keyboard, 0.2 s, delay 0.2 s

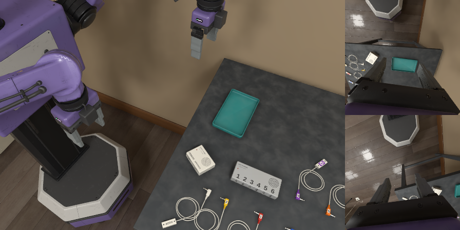R -210 555 343, 0 100 0, 56 0 83, 65. L 95 484 593, 0 100 0, 54 0 84, 84. Camera 762, 1 82 58, 100 -1 0

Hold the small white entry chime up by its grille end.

R> d20 f17 s16 e12 x25 L> d2 f29 s44 e4
